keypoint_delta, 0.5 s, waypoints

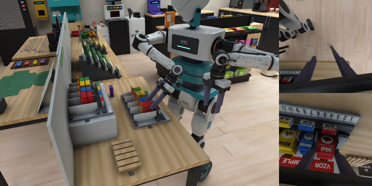R 44 617 966, -64 74 -20, 31 0 -95, 64. L 350 543 815, 0 100 0, 45 0 -90, 67. Base. Camera 706, -1 49 87, 100 3 0

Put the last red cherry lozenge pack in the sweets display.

R499449504510508503510508503 B500500500
